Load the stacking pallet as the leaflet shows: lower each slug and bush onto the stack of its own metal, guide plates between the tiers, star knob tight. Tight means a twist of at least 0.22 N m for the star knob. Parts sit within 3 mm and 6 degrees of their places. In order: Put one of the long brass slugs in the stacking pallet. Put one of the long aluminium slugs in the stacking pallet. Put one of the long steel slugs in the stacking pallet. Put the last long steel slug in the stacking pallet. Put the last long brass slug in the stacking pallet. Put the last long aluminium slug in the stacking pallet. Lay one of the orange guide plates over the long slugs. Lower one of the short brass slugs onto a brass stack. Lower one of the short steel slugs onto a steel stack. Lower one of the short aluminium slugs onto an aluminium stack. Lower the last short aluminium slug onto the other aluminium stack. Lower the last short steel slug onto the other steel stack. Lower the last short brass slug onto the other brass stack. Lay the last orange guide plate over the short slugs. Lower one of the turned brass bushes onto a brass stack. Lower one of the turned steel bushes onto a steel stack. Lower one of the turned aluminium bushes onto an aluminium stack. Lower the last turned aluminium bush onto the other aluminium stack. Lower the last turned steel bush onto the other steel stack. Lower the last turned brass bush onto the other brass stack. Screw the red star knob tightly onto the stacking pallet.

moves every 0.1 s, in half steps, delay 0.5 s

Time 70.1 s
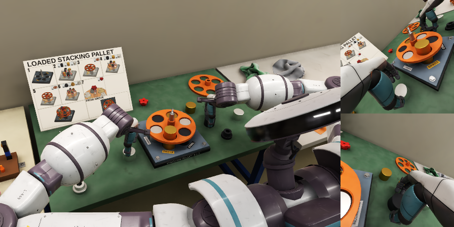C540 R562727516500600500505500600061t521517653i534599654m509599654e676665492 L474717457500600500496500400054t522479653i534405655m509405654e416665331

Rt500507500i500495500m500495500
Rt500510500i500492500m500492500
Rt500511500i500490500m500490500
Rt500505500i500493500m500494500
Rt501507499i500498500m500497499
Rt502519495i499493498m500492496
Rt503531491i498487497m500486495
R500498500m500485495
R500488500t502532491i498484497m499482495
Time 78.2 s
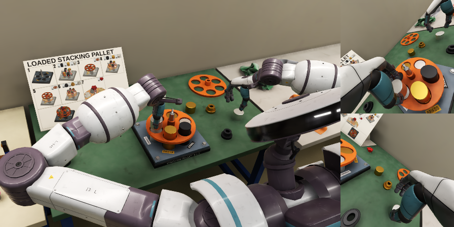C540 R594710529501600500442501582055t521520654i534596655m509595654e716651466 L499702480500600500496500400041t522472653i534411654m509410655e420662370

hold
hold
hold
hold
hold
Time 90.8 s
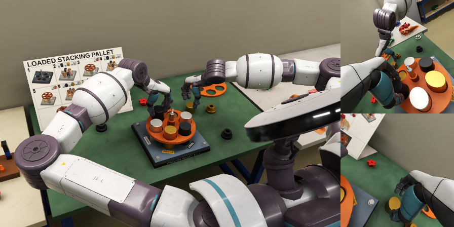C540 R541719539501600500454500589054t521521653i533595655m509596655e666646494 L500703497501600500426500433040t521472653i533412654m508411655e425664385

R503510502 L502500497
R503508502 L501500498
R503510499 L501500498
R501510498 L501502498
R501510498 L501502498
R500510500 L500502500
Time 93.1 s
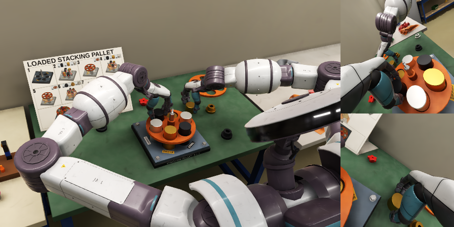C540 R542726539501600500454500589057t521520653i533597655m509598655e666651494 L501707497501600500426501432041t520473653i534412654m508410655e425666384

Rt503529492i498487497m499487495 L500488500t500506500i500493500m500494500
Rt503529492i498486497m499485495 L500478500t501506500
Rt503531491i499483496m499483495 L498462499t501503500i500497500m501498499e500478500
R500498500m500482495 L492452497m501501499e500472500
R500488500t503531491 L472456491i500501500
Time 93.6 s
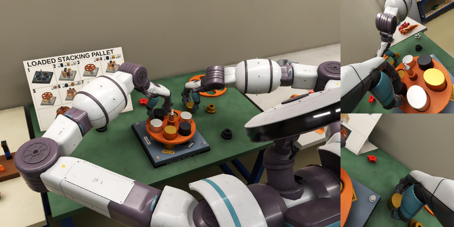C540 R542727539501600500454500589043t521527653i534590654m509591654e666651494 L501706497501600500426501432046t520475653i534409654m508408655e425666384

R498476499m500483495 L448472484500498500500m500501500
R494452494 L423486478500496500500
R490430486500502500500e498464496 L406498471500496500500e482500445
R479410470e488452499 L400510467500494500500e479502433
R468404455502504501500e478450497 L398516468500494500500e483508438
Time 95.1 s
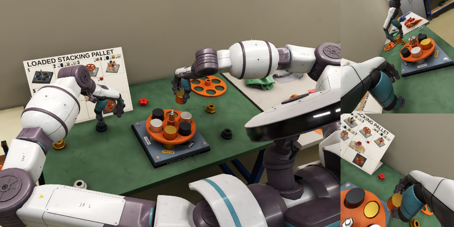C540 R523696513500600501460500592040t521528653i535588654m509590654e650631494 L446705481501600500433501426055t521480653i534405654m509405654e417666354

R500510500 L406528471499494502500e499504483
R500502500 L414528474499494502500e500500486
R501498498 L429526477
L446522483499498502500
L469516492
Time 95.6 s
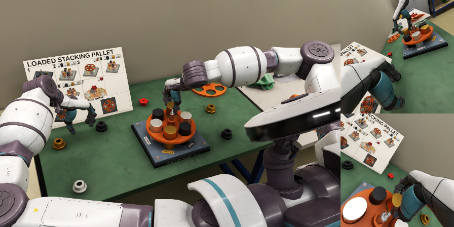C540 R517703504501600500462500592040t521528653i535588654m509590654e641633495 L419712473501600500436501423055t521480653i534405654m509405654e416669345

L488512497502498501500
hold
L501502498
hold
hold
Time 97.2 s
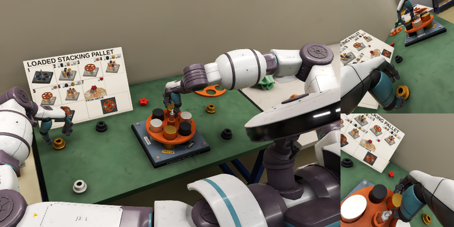C540 R517706504501600500461501592040t521528653i535588654m509590654e641635496 L402720467501600500439501421055t521480653i534405654m509405654e416670343

hold
hold
R500504500t503524494i498488498m500488497
Rt501508499i499496500m500496499
R500502500t500499500i501500500m500501500
R500502500i500501500
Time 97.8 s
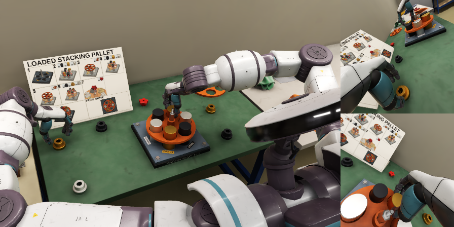C540 R517707504501600500462500593040t521528653i534588654m509590654e641635496 L402720467501600500439501421055t521480653i534405654m509405654e416670343

R500500500t500499500
R500498500i500501500m500501500
R500488500t500498500i500503500m500503500
R500478500t500494500i500506500m500506500
R502462501t500493500i499505500
R506452506t500496500i499502500m500501500
R514456526t500499500
R526468548t500501500e533486493
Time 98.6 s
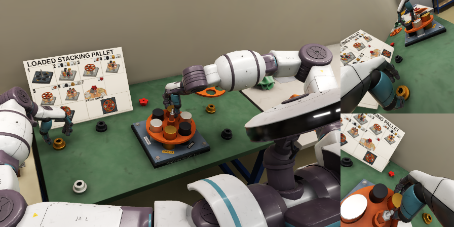C540 R517706504501600500462500593046t521525653i535591655m509593655e641635496 L402720467501600500439501421055t521480653i534405654m509405654e416670343

R539486572
R547498589
R552510595
R552518595
R552522595
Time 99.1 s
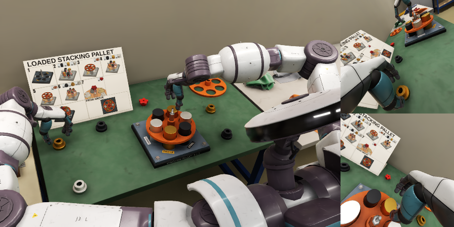C540 R520696510501600500462500593055t521520653i534595655m509596655e645631494 L402720467501600500439501421055t521480653i534405654m509405654e416670343

R549522595e538520497
R549524595e534518496
R551526594e528520497
R552526595
R551524594
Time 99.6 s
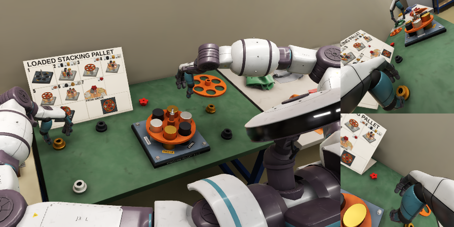C540 R534698534501600499462501593055t521520653i534595655m509596655e658637494 L402720467501600500439501421055t521480653i534405654m509405654e416670343

R551526594
R551528594
R549526593
R549528593e498520503
R547526589e492518504
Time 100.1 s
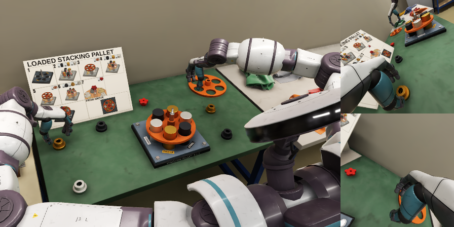C540 R547705560501600499462501593055t521521653i534595655m509596655e665642493 L402720467501600500439501421055t521480653i534405654m509405654e416670343

R544526582e489520505
R535526567
R524522550
R514516529
R507512512
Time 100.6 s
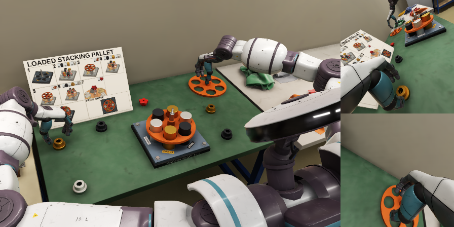C540 R561713585501600499462501593055t521521653i534595655m509596655e664649494 L402720467501600500439501421055t521480653i534405654m509405654e416670343

R501510503
hold
hold
hold
R503506499t500501500i500498500m500498500
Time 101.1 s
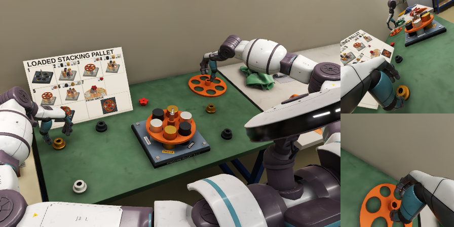C540 R567718597500600500462501593055t521521653i534595655m509596655e662653495 L402720467501600500439501421055t521480653i534405654m509405654e416670343

R504512498t500500501i500499500m500499500
R504524498t501508499i500496499m500496499
R503530499t500501500i500499500m500498500
R502530501t500501500m500499500
R500524500t500511499i499495500m500494499
R500518500t500501500i500499500m500499500
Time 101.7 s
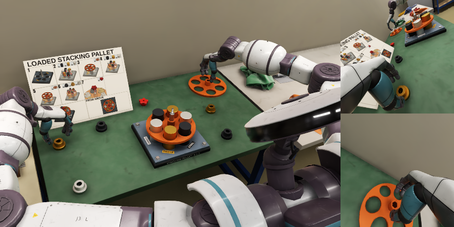C540 R568719597501600500462500593053t521521653i534594655m509595655e662654495 L402720467501600500439501421055t521480653i534405654m509405654e416670343

R500510500t500505499i500497499m500497499
R500504500t500495500i500501500m500502500
Rm500501500
hold
Rm500501501
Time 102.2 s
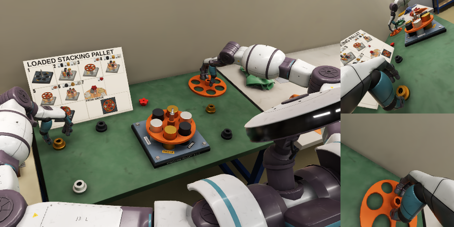C540 R568726596501600500462500593041t522528653i533590654m509590654e662657496 L402720467501600500439501421055t521480653i534405654m509405654e416670343

Rt500501500m500499500
Rt500505500i500496500m500496500
Rt500508500i500492500m500492500
Rt500510500i500490500m500490500
Rt500509500i500489500m500489500
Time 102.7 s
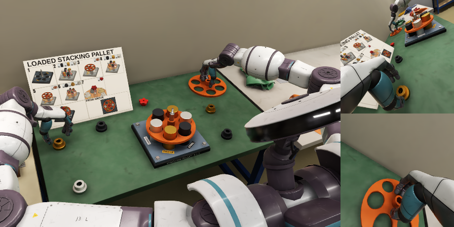C540 R568727596501600500462500593045t522525653i533591654m509591654e662657496 L402720467501600500439501421055t521480653i534405654m509405654e416670343

Rt500509500i500490500m500494500
R500498500t500496500i500496500m500501500
R500492500t500504499i500499499m500496498
R498482496t501517495i499493497m500490496
R493470481t502525493i499491497m499487496
R484462463500502500500t502524492i499491497m499487495
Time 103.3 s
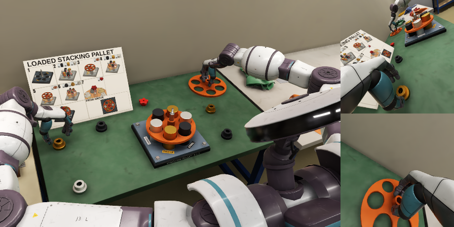C540 R568727596501600500462500593025t522535653i533579655m509581655e662657496 L402720467501600500439501421055t521480653i534405654m509405654e416670343

R473450443500504500500t502526491i498489496m499486494
R465444426500504500500t502528490i498488496m499484493e514462493
R460442416500504500500t502529489i498487495m499483492e513456492
R458444412498506499500i498487496
R457444409498506499500
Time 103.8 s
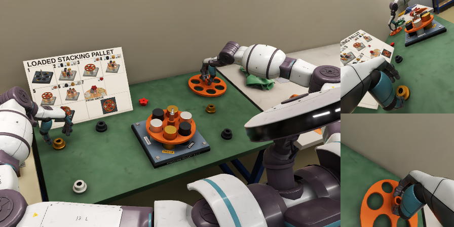C540 R566722593500600500463500593022t522536653i534577654m509581655e664655495 L402720467501600500439501421055t521480653i534405654m509405654e416670343

R457444409498506499500
R457446409498506499500
R457448409498506499500
R456448408498506499500e483460496
R456448408498504499500e475460498
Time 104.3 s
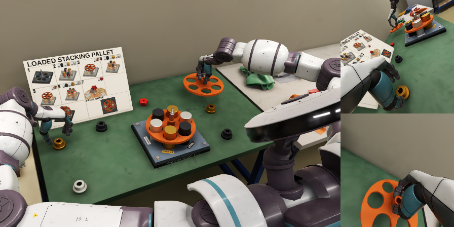C540 R556708571500600501467499595021t522537652i534576654m508581655e667645493 L402720467501600500439501421055t521480653i534405654m509405654e416670343

R455448405498504499500e471458497
R455452405498506499500
R453456404498506499500
R453458404498506499500
R453460404498506499500
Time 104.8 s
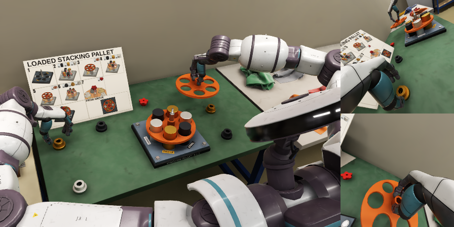C540 R544694546500600501473499596021t523538652i534576654m508581655e664635492 L402720467501600500439501421055t521480653i534405654m509405654e416670343

R453462401498506499500e446458495
R451472400498506499500e441460494
R451478400498506499500e437464494
R453488401498506499500e434470494
R457494409498506499500e432474493
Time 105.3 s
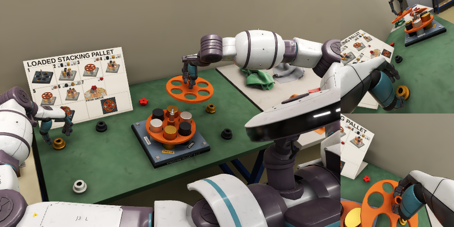C540 R532683521500600501478499598020t523538652i534576654m508581655e654626492 L402720467501600500439501421055t521480653i534405654m509405654e416670343

R465500426498504499500e440482493
R474504445500504500500e457488496
R485510468e472496498
R494512487t501528490
R499510497
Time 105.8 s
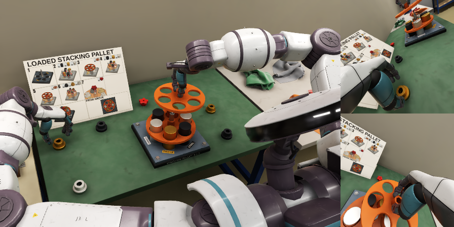C540 R521678497500600500483500599020t523538652i534576654m507581655e641618490 L402720467501600500439501421055t521480653i534405654m509405654e416670343

R500504500
hold
hold
R500498500 Lt500499500i500501500m500501500
R497500501500496500500 L500504500t500495500i500504500m500504500
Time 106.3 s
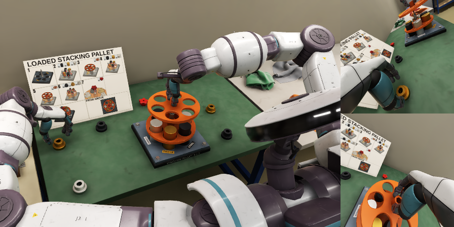C540 R516681487500600500486500599020t522538652i534576654m507581655e631616490 L402720467501600500439501421055t521480653i534405654m509405654e416670343

R495500504500494500500 L501508498t501492500m500503500
R496504502 L501510498t500500501i500501500m500500501
R499506502 L498510499t500499500i500501500m500501500
R500508500 L500510500t500491499i500506499m500506499
R500508500 L500508500t500499500i500501500m500502500
R501508498 L500508500
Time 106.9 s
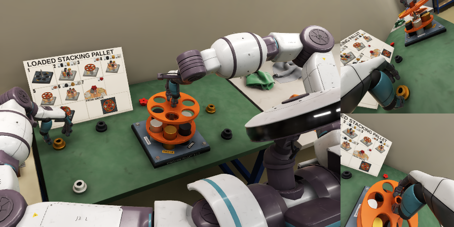C540 R515682487500600500483500599020t522538652i534576654m507581655e631617490 L402721467501600500439501421048t522476653i534408654m509408654e416670343

R501508498 L500510500
R500508500t500528490i497487495m501482492 L501510498
R500510500 L501510498
R500508500 L500510500
R500508500 L500508500
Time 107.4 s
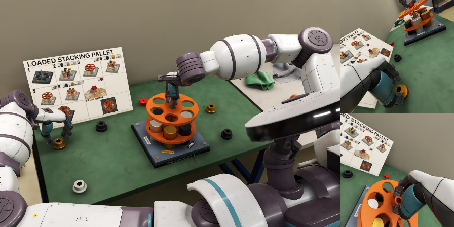C540 R515684488500600500483500599020t522538652i534576654m507581655e631618491 L402723467501600500439501421043t522473653i534410654m509410654e416671343

R500508500 L500504500
R501508498
R501506498
R500508500
R500508500
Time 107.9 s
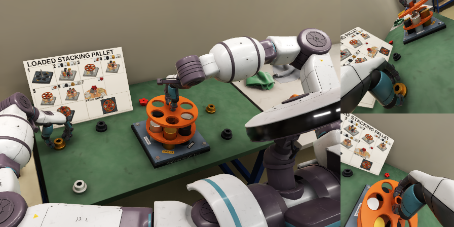C540 R515687488500600500483500599021t521537652i534576653m509581655e630620491 L402726467501600500439501421045t521475653i534409654m509409655e417672343

R500508500
R500508500
R498510499
R498510499
R500510500
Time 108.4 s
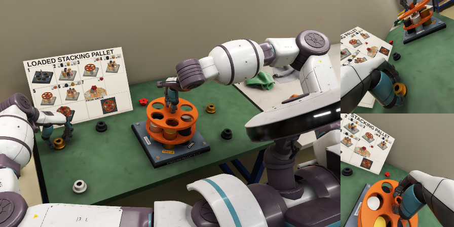C540 R515690488500600500483500599021t521537652i534575653m509581655e630621492 L402726467501600500439501421045t521475653i534409654m509409655e417672343

R500508500
R500510500
R500510500t503529489m499483492
R500510500
R500508500
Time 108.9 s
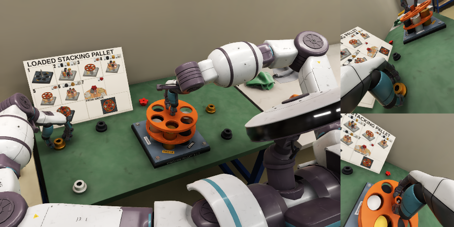C540 R515693487500600500483500599021t521537652i534575653m509581655e630623492 L402726467501600500439501421045t521475653i534409654m509409655e417672343

R500508500
R500508500
R500510500
R500514500
R500498500
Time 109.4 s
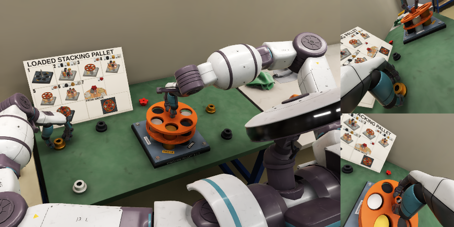C540 R515696487500600500483500599021t521537652i534575653m509581654e629624493 L402726467501600500439501421045t521475653i534409654m509409655e417672343

hold
hold
hold
hold
hold
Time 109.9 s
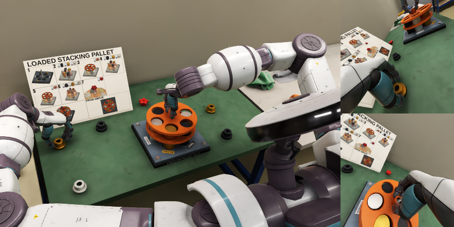C540 R515696487500600501483499599021t521537652i534575653m509581654e629625493 L402726467501600500439501421045t521475653i534409654m509409655e417672343

hold
R500502500
R500506500
R500508500
R500512500
R500514500
R500518500
hold
R499498502
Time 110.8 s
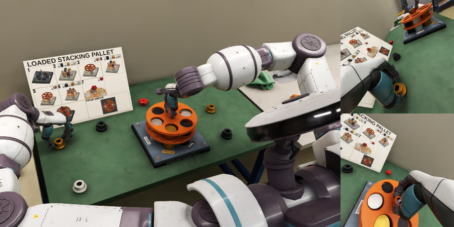C540 R515696487500600501483499599021t521537652i534575653m509581654e629625493 L402726467501600500439501421045t521475653i534409654m509409655e417672343

hold
hold
R500500500t504530489i498489496
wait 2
R500500500
R500498500500504500500
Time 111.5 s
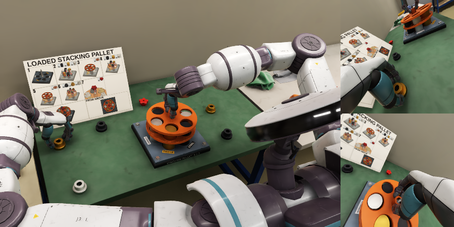C540 R515696487500600500483500599021t521537652i534575653m509581654e629625493 L402726467501600500439501421045t521475653i534409654m509409655e417672343

R501496498500508500500
R501494498498508499500
R501494498498506499500
R501500498
R501506498
R501510498
R501510498
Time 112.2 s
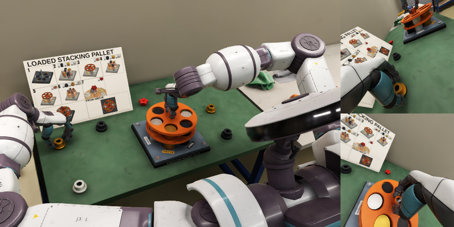C540 R515696487500600500487500599021t522537652i534575653m509581654e628625493 L402726467501600500439501421045t521475653i534409654m509409655e416672343

R499512497
hold
R501508498
R500498500500500500500
hold
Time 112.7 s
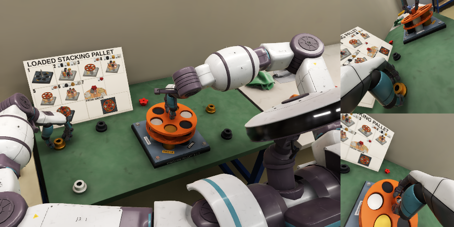C540 R515698487500600500489500599021t522537652i534575653m509581654e627626493 L402726467501600500439501421045t521475653i534409654m509409655e417672343

hold
hold
hold
hold
R501500498t502515496i498494498m500491497 Lt500497500i500503500m500504500
Rt500501500i500499500m500499500 Lt500493500i500506500m500507500
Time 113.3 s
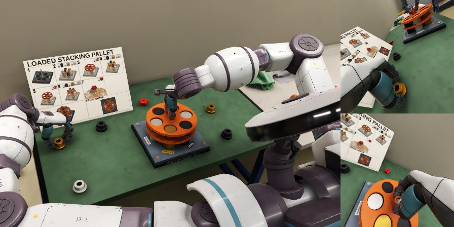C540 R515698487500600500489500599021t522537652i534575653m509581654e627626493 L402726467501600500439501421045t521475653i534409654m509409655e416672343

R501498498t500499500i500501500m500501500 Lt500490500i500510500m500510500
Lt500489500i500511500m500511500
R500496500t500499500i500501500 Lt500502500i500510500m500505500
R500494500m500500499 Li500501500m500500499
R500488500t500495500i500505500m500504500 Lt501486496i499504498m500506497
R501478498t500490500i500512500m500509500 Lt502471492i498507497m499511496
R506468499t500488500i499516500m500513500 Li499509497m499511496
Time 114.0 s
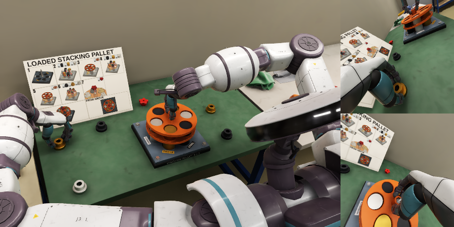C540 R515698487500600500489500599024t522535653i534577654m509582654e627625493 L402726467501600500439501421034t521470654i534415655m509416655e417672343

R513464502t499490501i499513501m500509500 L500496500i499510497
R534474506m500504500 L502490501t502476493m500512495
R558490510i500502500 L504478501i498511497
R584506515 L522464500t502473491i498512496m500514494
R599516518500498500500e603512497 L540456501t503469490i498514496m499515494
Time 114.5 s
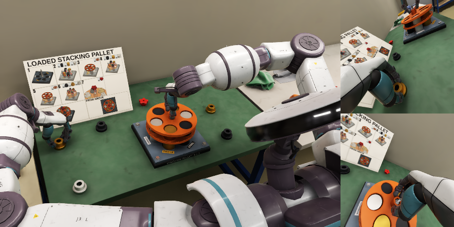C540 R515694487500600500489500599039t522528653i534586654m509589654e628623492 L402726467501600500439501421027t522467653i533420654m509419654e417672343

R604524517e611516492 L564446502t503467488i498515495m499517493
R604526517e611522488 L580438503
R604532517 L590436502
R603534518 L594438503t503468489
R602540517 L597442502
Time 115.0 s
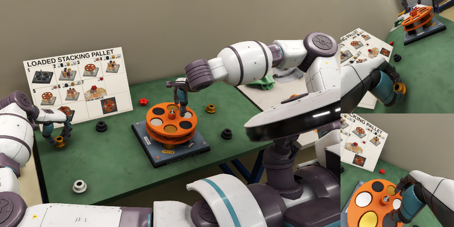C540 R527690489500600500489500599055t521520654i534595654m509596654e641623492 L403723467501600500439501421027t522467653i534420654m509419654e416671342

R600544516e606538467 L600448502e499484502
R594552514e598540464 L603454501e499482509
R583560512e585544466 L604456502e500486514
R560564511e563542474 L606460503e501490517
R536564507 L606464503e501490524
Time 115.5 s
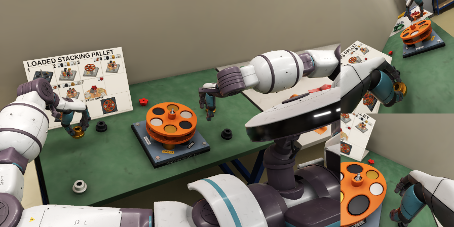C540 R558699494500600500488500599055t521520654i534595654m509596654e677633487 L427706468500600501439500421026t522466653i534420654m509419654e416667339

R517548504 L606470503e502488530
R504530501 L608474504
R501514498 L609474503
R501506498500498500500 L610480501
L610480504e506486552
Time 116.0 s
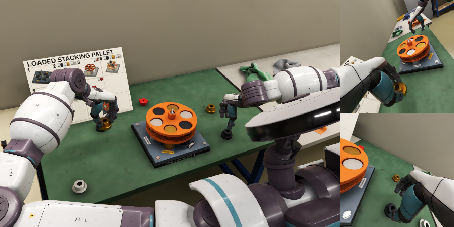C540 R579714497500600500488500599055t521520654i534595654m509596654e697644479 L456694469500600501439500421026t522466653i534420654m509419654e416663343

R500498500500500500500 L610484504e509482559
L609490503e511486560
L603498501e514492562
L584508501e513494552
L561520502e509502537
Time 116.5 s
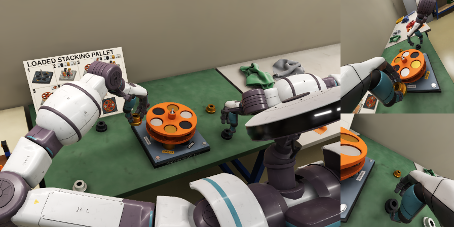C540 R580720498500600500487500599055t521520654i534595654m509596654e698646479 L485688470500600500439501421026t522466653i534420654m509419654e417660355

L533522501e503506517
L512522501
L501514498
L498506499
hold
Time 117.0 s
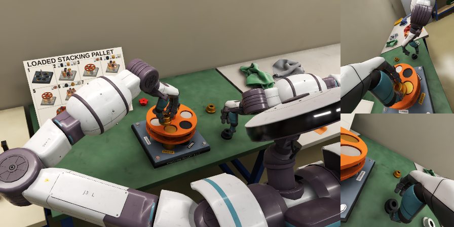C540 R580720497500600500487500599055t521520654i534595654m509596654e698646480 L510688471500600500439500421026t522466653i534420654m509419654e420658367

L500498500
hold
hold
Rt500503500i500499501m500499501
R501504498t500504500i500496501m500496501 L498498499
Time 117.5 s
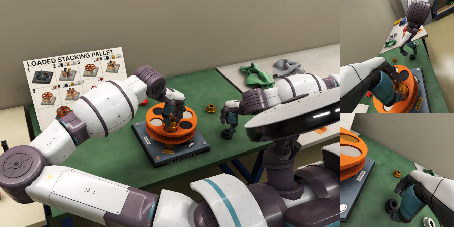C540 R580720497500600500487500599055t521520654i534595654m509596654e698646480 L514692471501600501439501421026t522466653i534420654m509419654e420660370

R501508498t501509499i500497500m500496499 L498500499
R501510498t500502500i500499500m500499500 L498504499
R501510498t500503499i500497499m500498499 L500504500
R501510498t500498500i500499500m500499500 L500506500
R500510500m500499500 L500506500
R500510500 L500506500
R500510500 L501506498
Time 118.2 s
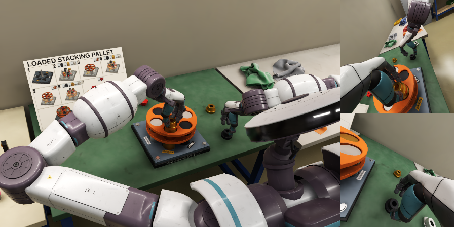C540 R580721497500600500487500599045t522526653i534592655m509592654e698647480 L514693471501600501439501421026t522466653i534420654m509419654e420660369

R500512500 L501506498
R500512500 L500506500
R498510499 L500506500
R498508499 L500504500
R501506498 L500502500
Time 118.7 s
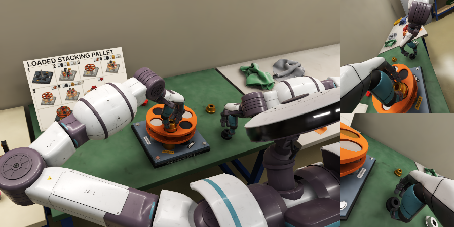C540 R581724497500600500487500599046t522525653i534591655m509592654e697648480 L514695471501600501439501421026t522466653i534420654m509419654e420661369

hold
R500500500
hold
Rt500501500i500498500m500498500 L500502500t502475492i498512496m499512495
Rt500504500i500495500m500495500 L500500500t500491498i499504499m500504499
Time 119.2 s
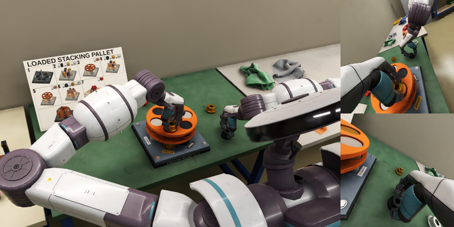C540 R580727497500600500487500599046t522525653i534591655m509592654e697650480 L514697471501600501439501421026t522466653i534420654m509419654e420662369

Rt500508500i500492500m500492500 Lt500501500i500499500m500499500
Rt500511500i500490500m500490500 L500498500
Rt500510500i500489500m500489500 L500498500i500499500m500499500
Rt500502500i500495500m500499500 L500498500t500500499i500499500
Rt500505498i499498499m500497498 L500494500t500502500i500497500m500497500
Rt502518495i498493497m500492496 L500486500t500506500i500493500m500493500
